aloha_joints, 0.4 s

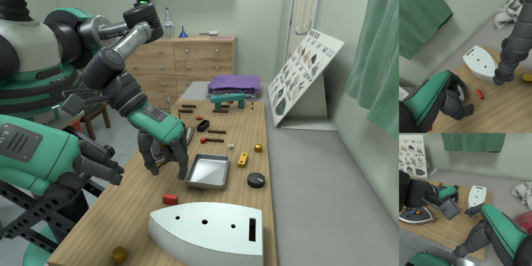R joints 144 105 -120 125 -76 67 -144, 419 -288 153, -17 57 -80, 98 2 -20, 96, tips 15 -9 124, 24 102 126, 7 103 125, -10 40 66, -21 39 60. L joints 112 -8 -102 79 63 -75 88, 518 -195 82, 3 -1 -100, -99 10 -3, 25, tips 15 -19 124, 15 -75 125, 7 -44 74, -10 -40 66, -21 -39 60. Torso joints 174. Base. Camera 669 -533 364, -21 85 -48, 98 21 -4
[1.962, -0.139, -1.773, 1.382, 1.099, -1.304, 1.541, 0.26, 0.015, -0.019, 0.124, 0.015, -0.075, 0.125, 0.007, -0.044, 0.074, -0.010, -0.040, 0.066, -0.021, -0.039, 0.060, 2.513, 1.830, -2.087, 2.189, -1.326, 1.172, -2.514, 1.00, 0.015, -0.009, 0.124, 0.024, 0.102, 0.126, 0.007, 0.103, 0.125, -0.010, 0.040, 0.066, -0.021, 0.039, 0.060, 0.174, 0.000, 0.000, 0.000]

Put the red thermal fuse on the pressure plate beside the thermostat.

[1.838, -0.237, -1.710, 1.224, 0.989, -1.373, 1.527, 0.26, 0.015, -0.019, 0.124, 0.015, -0.074, 0.125, 0.007, -0.043, 0.074, -0.010, -0.040, 0.066, -0.021, -0.039, 0.060, 2.513, 1.831, -2.088, 2.190, -1.326, 1.170, -2.514, 1.00, 0.015, -0.009, 0.124, 0.024, 0.103, 0.126, 0.006, 0.103, 0.125, -0.010, 0.040, 0.066, -0.021, 0.039, 0.060, 0.174, 0.000, 0.000, 0.000]
